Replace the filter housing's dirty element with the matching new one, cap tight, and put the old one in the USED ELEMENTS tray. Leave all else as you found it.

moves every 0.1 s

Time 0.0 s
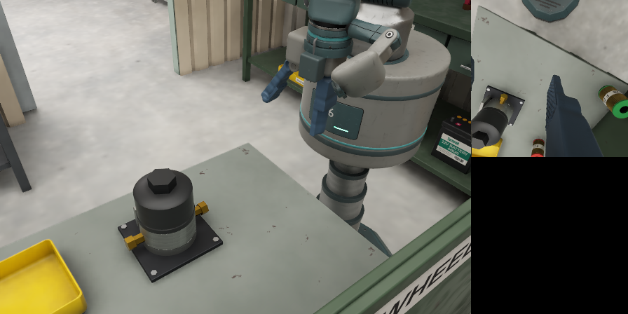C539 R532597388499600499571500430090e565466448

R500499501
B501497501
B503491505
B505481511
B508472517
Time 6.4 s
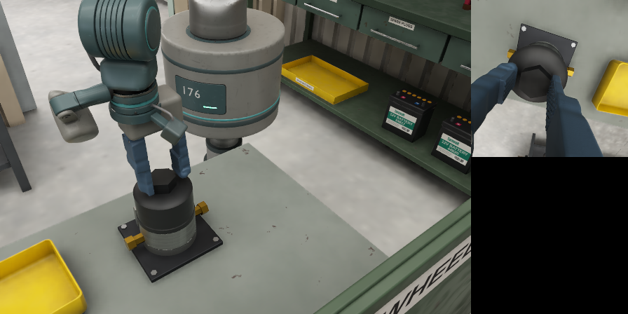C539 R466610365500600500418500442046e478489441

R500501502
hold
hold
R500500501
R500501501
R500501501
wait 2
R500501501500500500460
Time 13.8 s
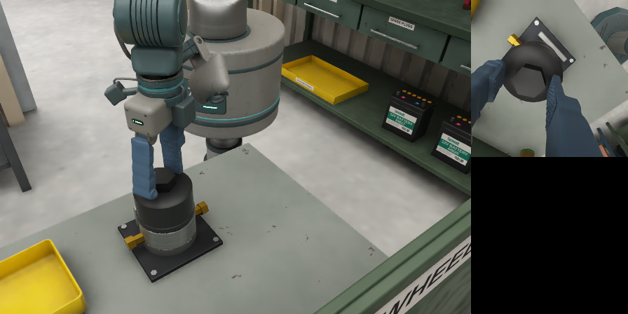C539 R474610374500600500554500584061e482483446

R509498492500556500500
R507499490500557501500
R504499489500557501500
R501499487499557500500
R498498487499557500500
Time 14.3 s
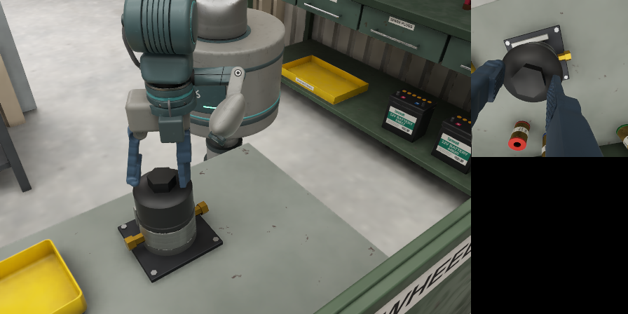C539 R477609369500600501600500508061e483486443

R496499488500557500500
R493499489500556501500
R491499491500556501500
R489498493499557501500
R487498495499557501500
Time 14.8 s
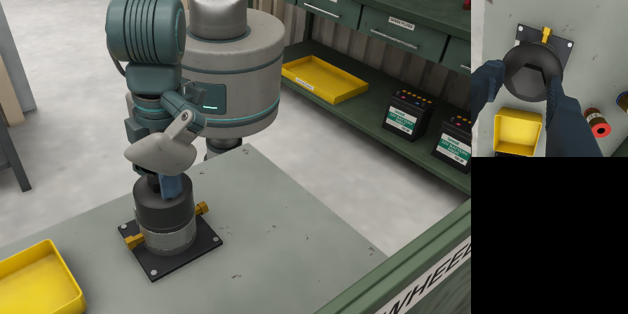C539 R474609362500600500549500413061e482490440

R486498498500556501500
R486499500500556500500
R486499503500556501500
R487499506500554501500
R490498507500549501500
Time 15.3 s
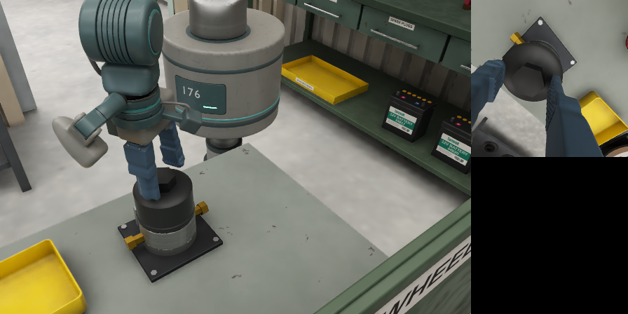C539 R467609362500600500452500412061e478491440

R494499508500539500500
R498500508500528500490
R501503508500517501500
R503504506500508501460
R503503504500502500460
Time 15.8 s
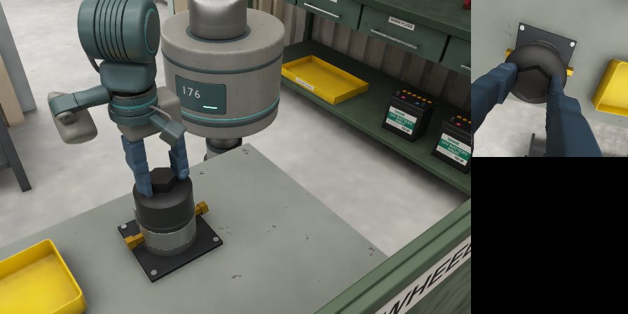C539 R465610365500600500418500443042e478489441

R502502502500500500460
R500502501
hold
hold
R501500500501492499500
R502499499501483499500
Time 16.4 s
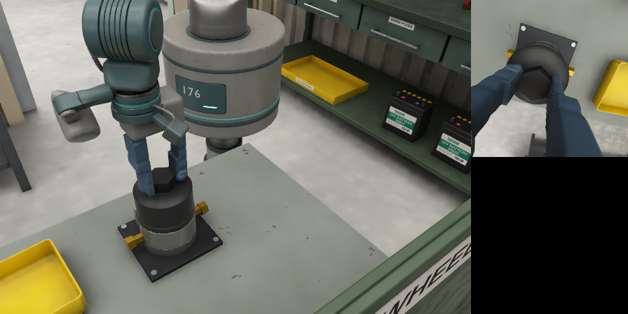C539 R466610366500600499418499442038e478489441

R503498498501473499500
R505498498501464499500
R506498498501455499500
R508498499501449499500
R509498500501446499500
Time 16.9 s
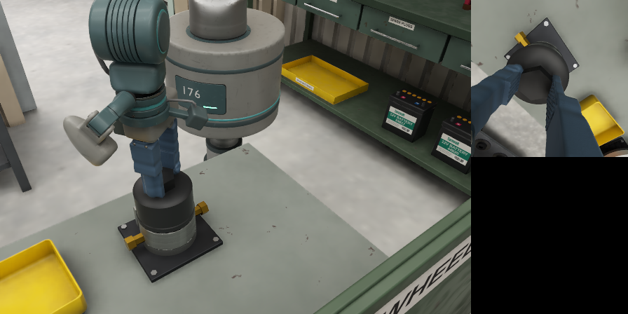C539 R468610364499600499467499406038e479489441

R509498502501445499500
R509498504501445499500
R508498506501445499500
R507498507501445499500
R506498509501446499500
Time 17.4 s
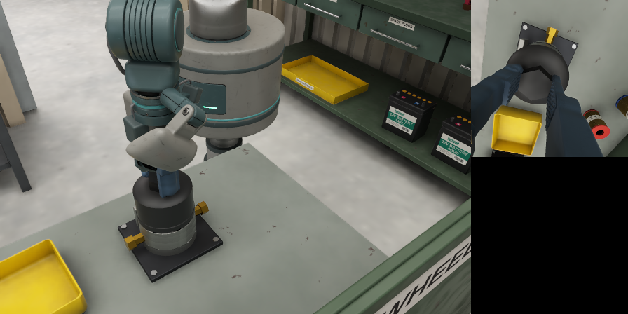C539 R473610365500600499569499428038e482488441

R504498510501446499500
R502498511501445499500
R500498511501445500500
R499498511501445500500
R497498511501445500500
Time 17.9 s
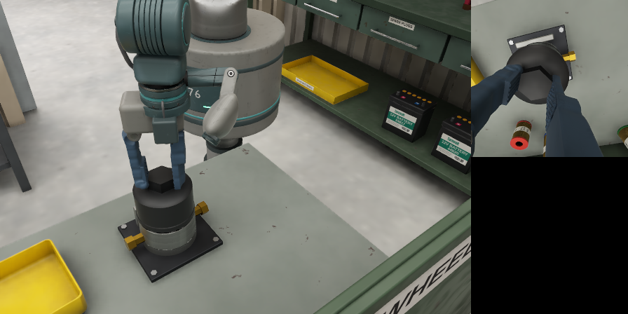C539 R475610369500600499600500509038e482486444

R495498510501445500500
R493498509501446500500
R492498508501446500500
R491498506501445500500
R490498504501445500500
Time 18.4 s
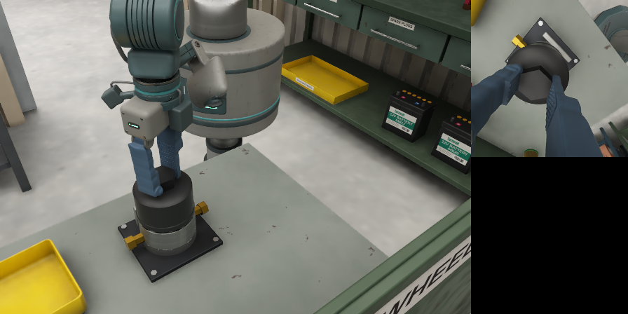C539 R472610373500600499537501593038e481484446

R490498502501446500500
R490498501501446500500
R490497499501445500500
R491497497501446500500
R493496496501452500500
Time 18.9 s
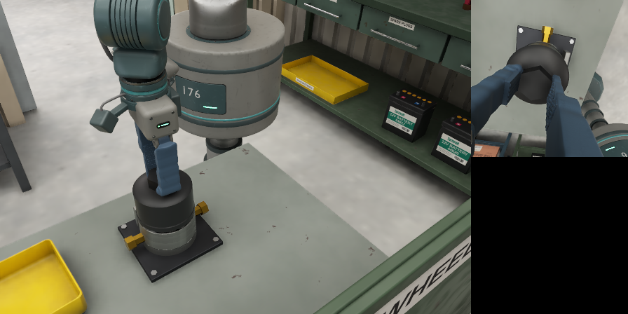C539 R467610372500600499442501582038e479485445

R494496496501459500500
R496495497501469500500
R497495498501478500500
R498494499501488500500
hold
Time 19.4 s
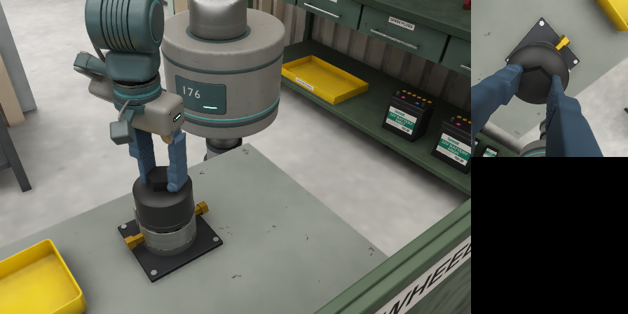C539 R466610371500600499410500543038e478486445

hold
R499495501501501500522
hold
hold
R500495501
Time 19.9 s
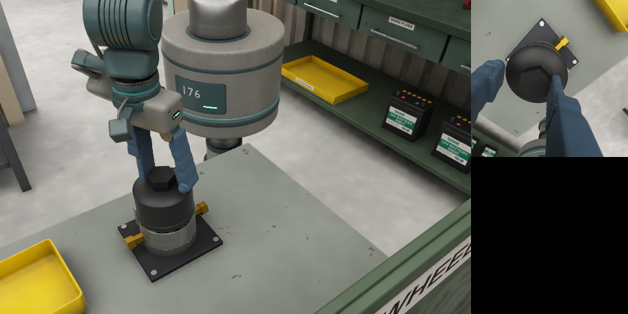C539 R465609370500600500409500542061e478485445

hold
hold
hold
R498500503500502500500
R495500505500505500500
R495499507499512500500
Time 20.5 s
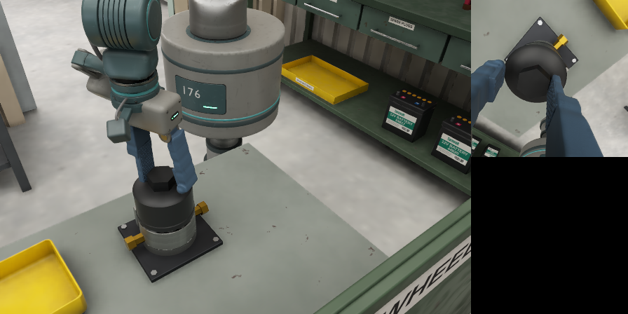C539 R465609371500600500411500545061e477486445

R498498508499521500500
R503498509500533500500
R507498509501543500500
R510499508500551500500
R512499507500555500500
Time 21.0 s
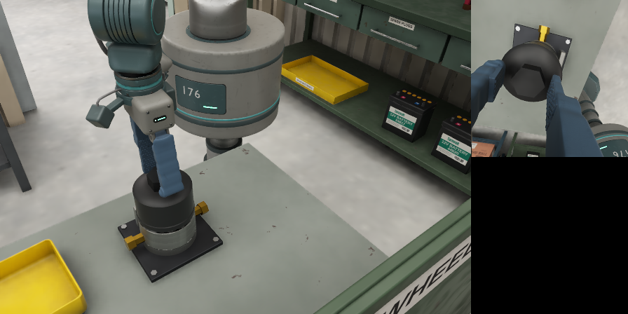C539 R466609374500600500447500585061e478483447

R514498504500556500500
R514498501500557500500
R513499499500557501500
R512499496501557500500
R511499493500556500500
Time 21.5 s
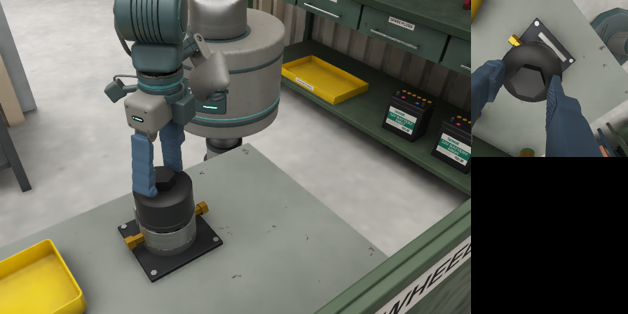C539 R474609374500600500554500584061e482483447

R509499491500556500500
R507498490500557500500
R505499489500557500500
R502499487499557501500
R499499487500557501500
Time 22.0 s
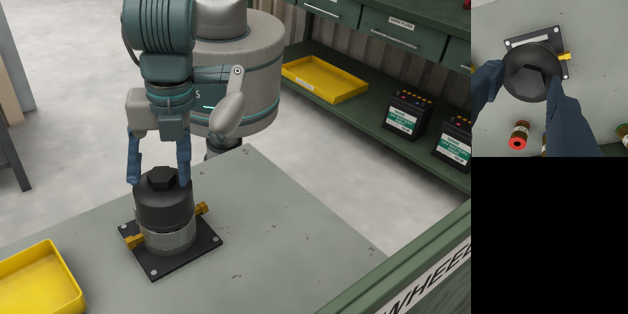C539 R477609369500600500600500508061e483486443

R495498488500557500500
R493499489499556500500
R490498491499556501500
R489499493500557501500
R487499495500557501500
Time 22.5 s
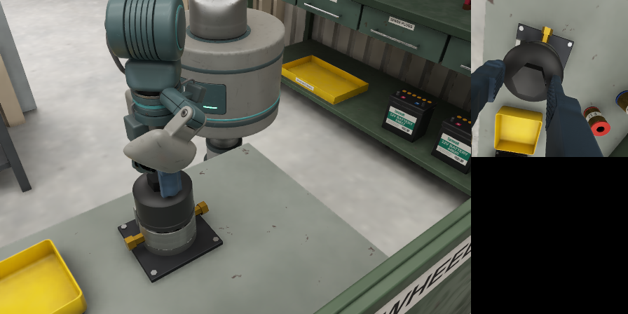C539 R473609362500600500549500413061e482490440

R487499498500557501500
R486498501499556501500
R486498503499556501500
R487498506500553500500
R490498507500549500500
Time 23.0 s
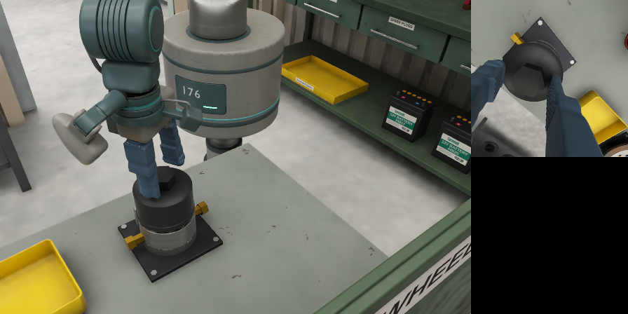C539 R467609362500600500461500408061e478490440

R493499508500539501500
R498500508500528501490
R502503508500517500500
R504505506500508500460
R503503504500502500460
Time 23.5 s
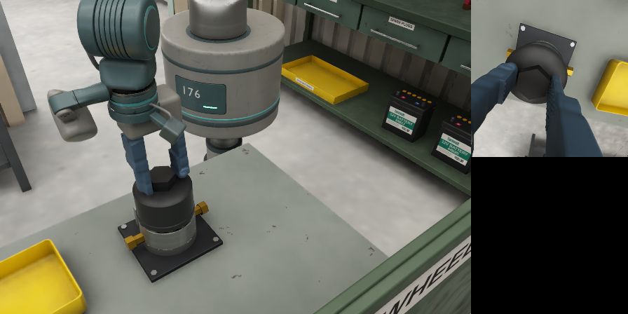C539 R466610365500600499418500443041e478489441

R501502502501500500460
R500502501
hold
hold
R501500500501492500500
R502499499501483499500
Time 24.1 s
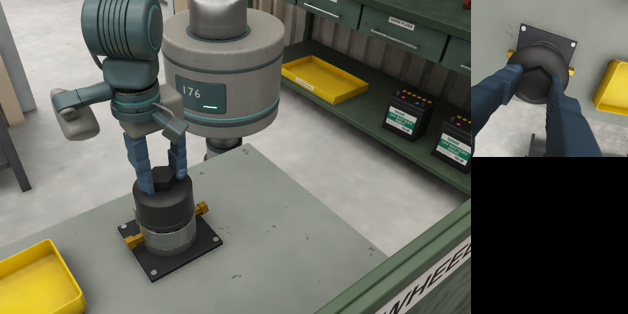C539 R466610366500600499420499440038e478489442

R503498498501473499500
R505498498501464499500
R507498498501455499500
R508498499501449499500
R509498501501446499500
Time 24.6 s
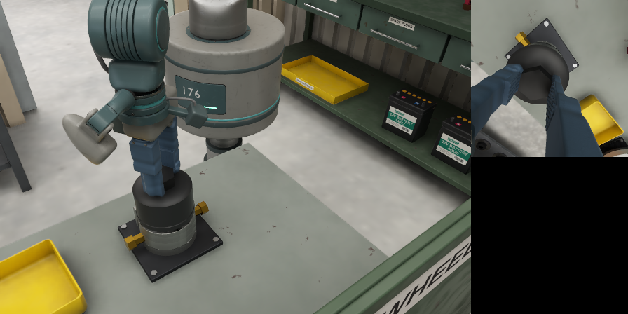C539 R469610364500600499477499403038e479489441

R509498502501445499500
R509498504501445499500
R508498506501445499500
R507498508501446499500
R506498509501446499500
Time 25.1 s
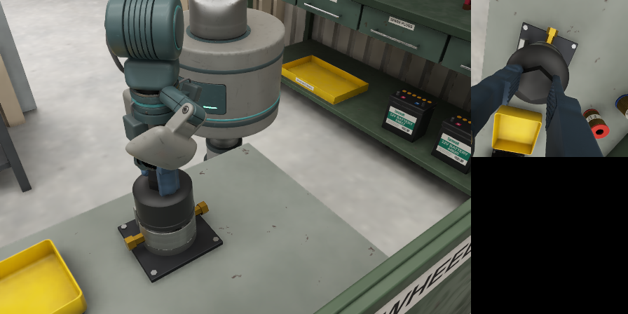C539 R473610365500600499569499428038e482488442

R504498510501445499500
R502498511501445499500
R500498511501445500500
R499498512501445500500
R497498511501446500500
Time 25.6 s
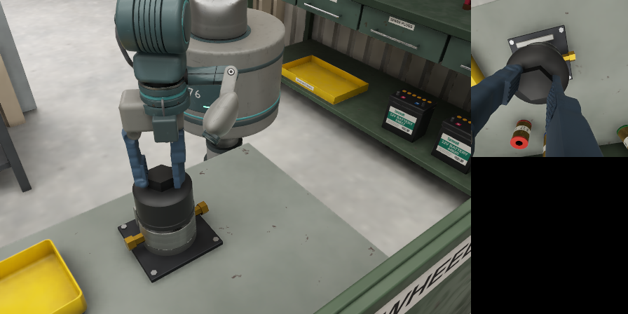C539 R475609369500600499598500520038e482486444

R495498510501446500500
R493498509501445500500
R492498508501445500500
R491498506501446500500
R490498505501446500500
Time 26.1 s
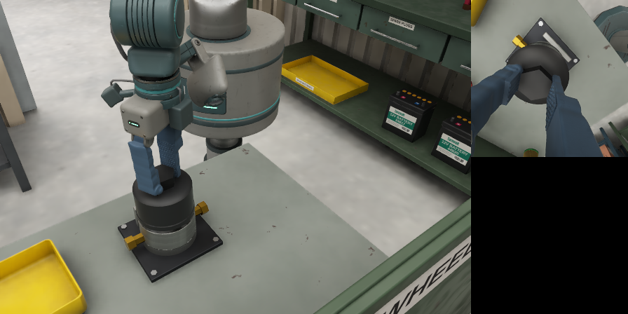C539 R472609373500600499537501593038e481484446

R490498503501445500500
R489498501501445500500
R490497499501445500500
R491497497501447500500
R493496497501452499500
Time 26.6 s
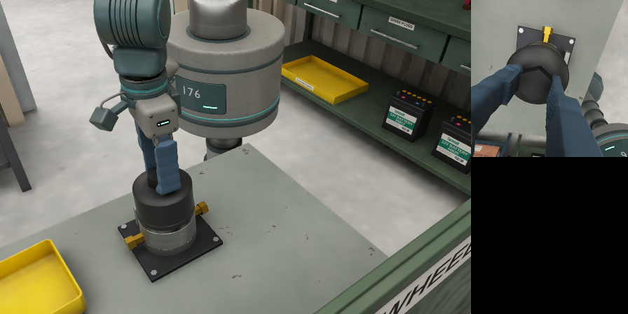C539 R467609372500600499442501582038e479484446

R494496496501459500500
R496495497501469500500
R497495498501478500500
R498495499501488500500
hold
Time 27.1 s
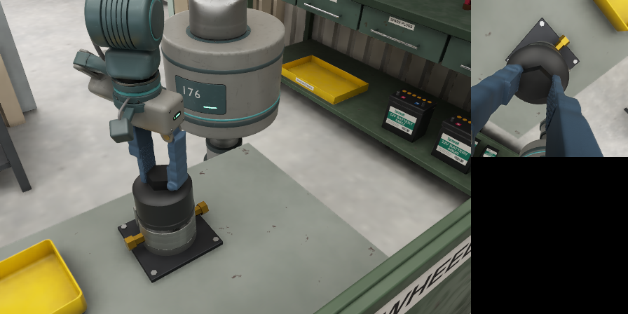C539 R466609371500600499410500543038e478485445

hold
R499495501501501500522
hold
hold
hold
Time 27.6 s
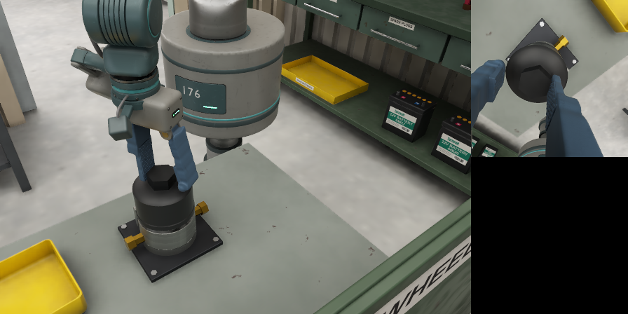C539 R465608370500600500410500543061e478485445

hold
R498499503500502500500
R496499505500505500500
R496498507500512500500
R498498508500521500500
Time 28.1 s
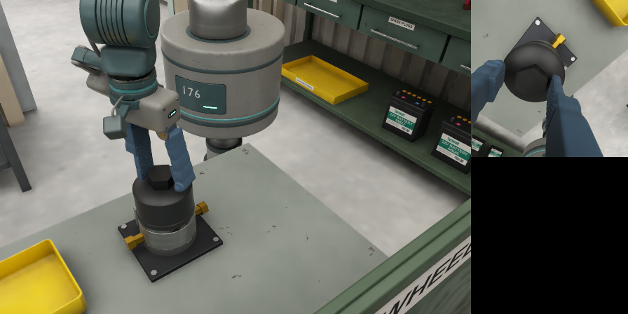C539 R464608372500600500413500550061e477485446

R502498509500533500500
R506499510500543500500
R510499508500551500500
R513499507500555500500
R514498504500556501500
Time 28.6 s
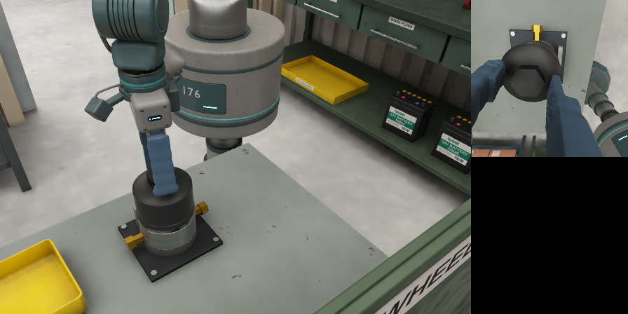C539 R467608375500600500465500594061e479482448

R514499502500556501500
R513499498500557500500
R512499496500557500500
R511499493500557500500
R510499492500557500500
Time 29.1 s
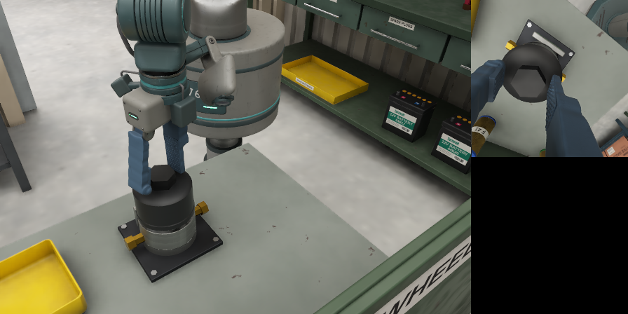C539 R475608374500600500570500572061e483483447

R507498489500557500500
R504498488500557500500
R501499487499557500500
R499499488499556500500
R496498488500556501500
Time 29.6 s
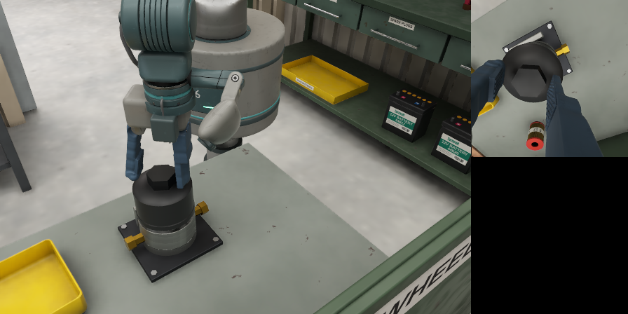C539 R477608367500600500597500477061e483486443

R493498489500557501500
R490499491500557501500
R489499493499557500500
R487499495499556500500
R486499498500556501500
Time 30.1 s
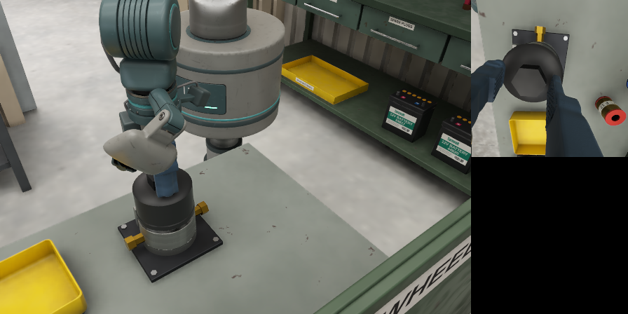C539 R472608362501600500530500405061e481490440

R486498500500557501500
R486498503500556501500
R488498506500553501500
R490499508500549501500
R494499508500539500500
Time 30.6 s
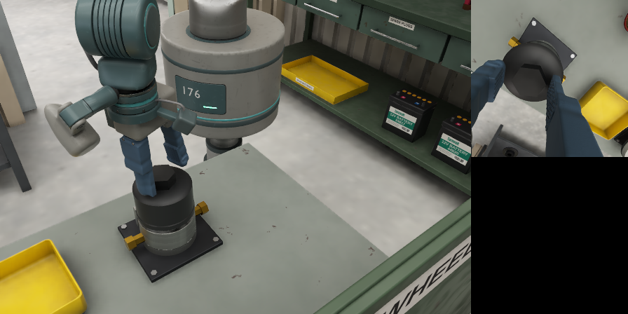C539 R466608363500600500438500422061e478489441

R497500508500528500490
R501503507500517500500
R503505506500508501460
R503503504500502500460
R502502503500500500490
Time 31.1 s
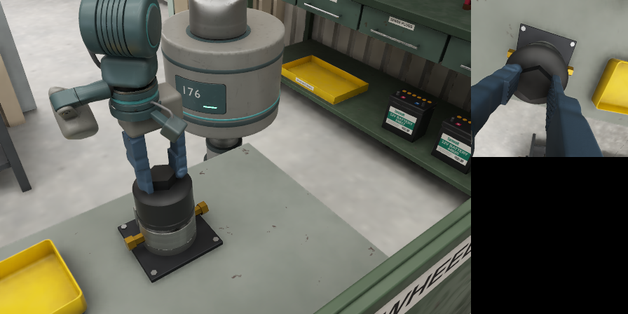C539 R466609366500600499418499443040e478488442

R500502502501500500461
hold
hold
hold
hold
hold
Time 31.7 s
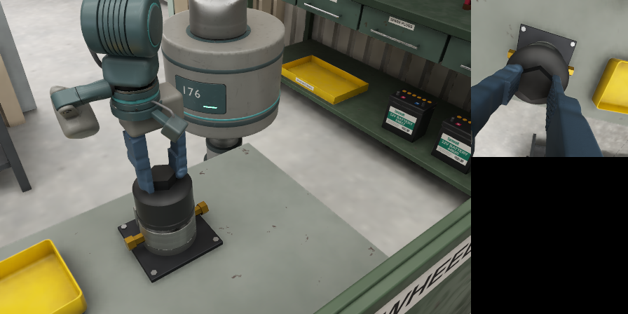C539 R466609366500600499418499443038e478488442

R501500501501492499500
R502499500501483499500
R503498499501472499500
R505498498501464499500
R506498498501455499500
